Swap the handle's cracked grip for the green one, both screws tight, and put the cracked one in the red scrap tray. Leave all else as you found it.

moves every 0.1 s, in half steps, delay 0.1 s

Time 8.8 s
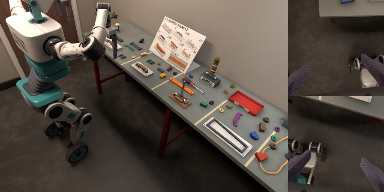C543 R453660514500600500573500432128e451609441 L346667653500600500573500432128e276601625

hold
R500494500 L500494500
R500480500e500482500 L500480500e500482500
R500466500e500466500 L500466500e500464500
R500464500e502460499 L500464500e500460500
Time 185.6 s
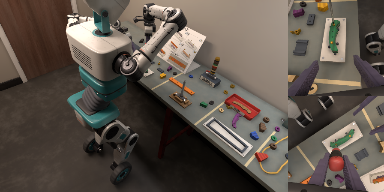C543 R514669548500600500496500600033e544590480 L488703571544582464437500422090e383646594

R501500502500414500500
R500500503500400500500
R498500501500394500500
R498500501500392500500
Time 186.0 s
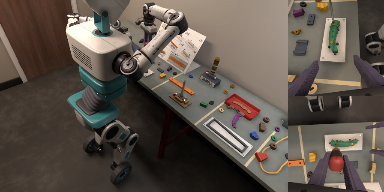C543 R514669548500600500443500582033e546594481 L488703571544582464437500422090e383646594

R498500501501392502500e511520504
R498498501500392500500
R497500500500392500500
R497500500500392500500
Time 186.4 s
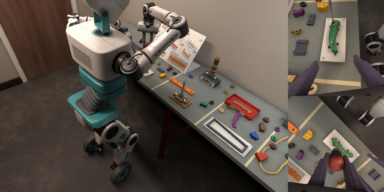C543 R514669549500600500401500514033e549598482 L488703571544582464437500422090e383646594

R499500498500392500500
R499500498500392500500
R499500498498390501500
R499500498500390500500e504514505
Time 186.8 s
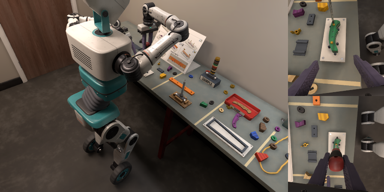C543 R514669548500600500430500428033e551605483 L488703571544582464437500422090e383646594

R499500498500392500500
R500500497500392500500
R500500497500392500500
R500500497499392498500
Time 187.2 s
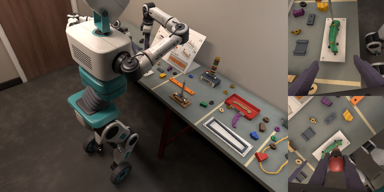C543 R513669548500600500496500400033e552608483 L488703571544582464437500422090e383646594

R500500497499392498500
R500500500500392500500
R502500499500392500500e503510500
R502498499500394500500
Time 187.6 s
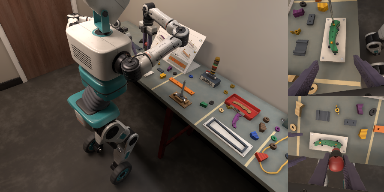C543 R513669548500600500571500429033e553612484 L488703571544582464437500422090e383646594

R503498500500406500500
R503500500500424500500
R500500500500456500500
hold
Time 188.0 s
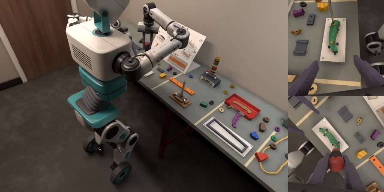C543 R514669547500600500600500492033e553614484 L488703571544582464437500422090e383646594

hold
hold
R500504500
R500508500
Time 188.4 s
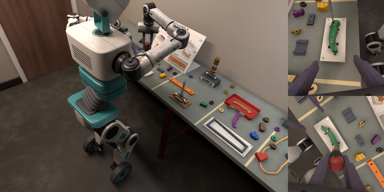C543 R514669547500600500600500498033e553614485 L488703571544582464437500422090e383646594

R500510500
R500508500500506500500
R500506500500534500500
R498504501500568500500
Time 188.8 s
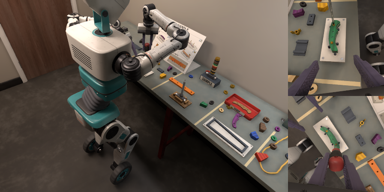C543 R514670547500600500599500487033e553615485 L488703571545582464437500422090e383646594

R498504501500592500500
R498504501500604500500e497484497
R498504501500610500500
R498504501500610500500
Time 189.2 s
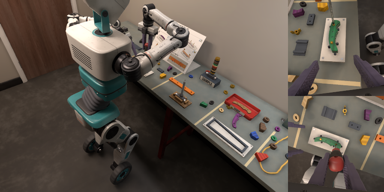C543 R513670548500600500571500430033e553613484 L488703571544582464437500422090e383646594

R500504503500610500500
R501504502500610500500
R501504502500610500500
R501504502500610500500e496480495
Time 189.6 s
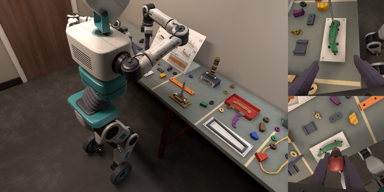C543 R513670548500600500486500401033e552609484 L488703571545582464437500422090e383646594

R500504500500610500500
R500504500502610499500
R501504502500610500500
R501504502500610500500
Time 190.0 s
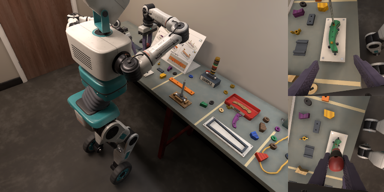C543 R513670548500600500424500435033e551606483 L488703571545582464437500422090e383646594

R501504502500610500500e490476498
R501504502500610500500
R503504500500610500500
R502504499500610500500
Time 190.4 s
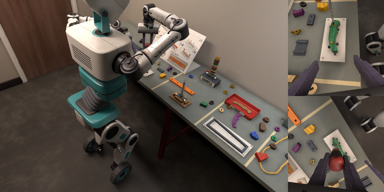C543 R514670548500600500403500523033e549600482 L488703571544582464437500422090e383646594

R502504499500610500500
R500504500500610500500
R499504498499608498500e485472497
R499504498500608500500
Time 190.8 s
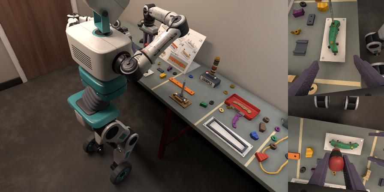C543 R514670548500600500443500582033e548597481 L488703571544582464437500422090e383646594

R499504498500600500500
R500504500500582500500
R500502500500540500500
R500500500500500500500
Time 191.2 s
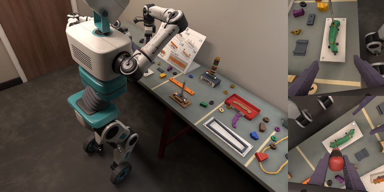C543 R514670548500600500506500600033e545591480 L488703571545582464437500422090e383646594

R500494500500490500500
R500490500500490500500
R500490500500468500500
R498496501500440500500
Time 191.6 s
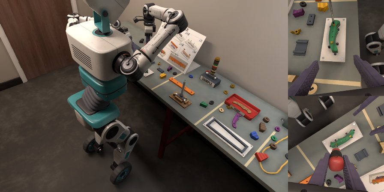C543 R514669548500600500491500600033e545592480 L488703571545582464437500422090e383646594

R498500501500416500500
R500500503500400500500
R500500503500392500500e511520501
R498500501500392500500
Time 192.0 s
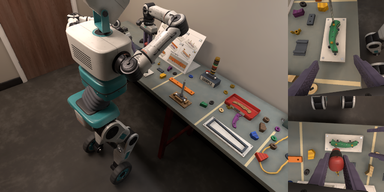C543 R514669548500600500427500569033e548596481 L488703571544582464437500422090e383646594

R497500500500392500500
R497500500500392500500
R497500500500392500500
R498500501500392500500
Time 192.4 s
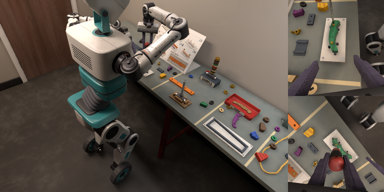C543 R514669548500600500400500493033e550601482 L488703571544582464437500422090e383646594

R500500500498392501500
R499500498498392501500e505516503
R499500498500390500500
R497498497500390500500
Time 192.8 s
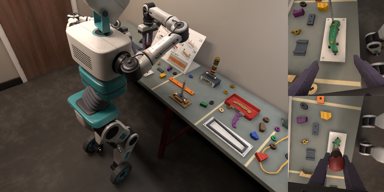C543 R514669548500600500430500429033e551605483 L488703571544582464437500422090e383646594

R499500498500392500500
R499500498500392500500
R502500499500392500500
R500500497500392500500
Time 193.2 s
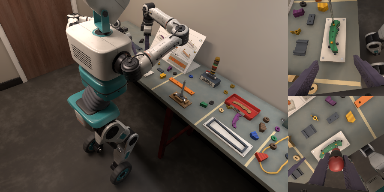C543 R513669548500600500506500400033e552609484 L488703571544582464437500422090e382646594

R502500499500392500500e501508502
R502500499499392498500
R502498499499392498500
R502500499500394500500
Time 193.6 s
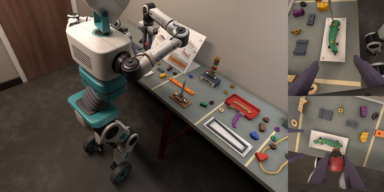C543 R514669547500600500577500437033e553612484 L488703571544582464437500422090e383646594

R502500499500406500500
R500500500500424500500
R500500500500456500500
hold
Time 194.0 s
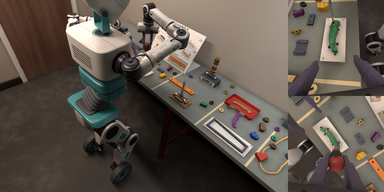C543 R514669547500600500600500496033e553615485 L488703571545582464437500422090e383646594

hold
R500498500500500500500
hold
R500500500
R500504500
R500508500
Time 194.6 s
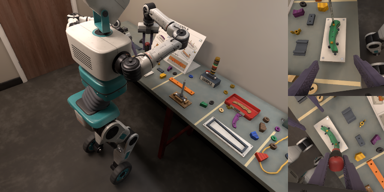C543 R514669547500600500600500498033e553615485 L488703571544582464437500422090e383646594

R500510500
R500508500500506500500
R500504500500536500500
R498504501500570500500
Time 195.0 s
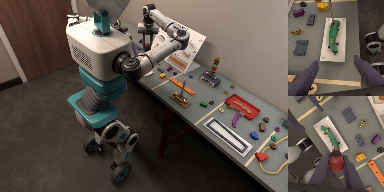C543 R514670547500600500600500497033e553616485 L488703571544582464437500422090e383646594

R498504501500592500500
R498504501500604500500e497484497
R498504501500608500500
R500504503500610500500
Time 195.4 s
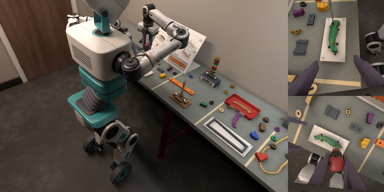C543 R513671547500600500571500430033e553612484 L488703571544582464437500422090e383646594

R500504503500610500500
R500504503500610500500
R500504500502610499500
R500504500502610499500
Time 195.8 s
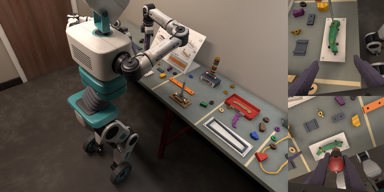C543 R513671548500600500496500400033e552610484 L488703571545582464437500422090e383646594

R501504502500610500500e496480495
R503504503500610500500
R501504502500610500500
R501504502500610500500
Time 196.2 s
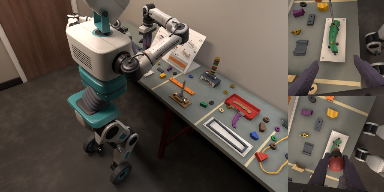C543 R514671548500600500431500428033e551607483 L488703571545582464437500422090e383646594

R501504502500610500500
R501504502500610500500
R502504499500610500500e493478495
R502504499500610500500
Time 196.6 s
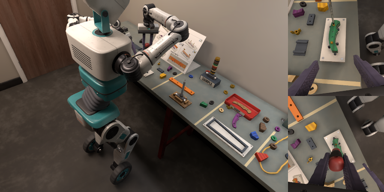C543 R514671548500600500400500503033e550603483 L488703571544582464437500422090e383646594

R502504499500610500500
R502504499500610500500
R499504498500608500500
R499504498499608498500e483470496
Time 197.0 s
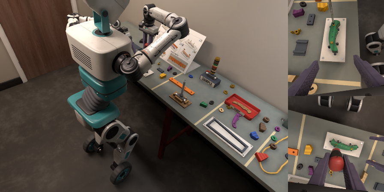C543 R514671548500600500435500576033e549598481 L488703571545582464437500422090e383646594

R499504498500600500500
R499504498500582500500
R500502500
R500500500500500500500
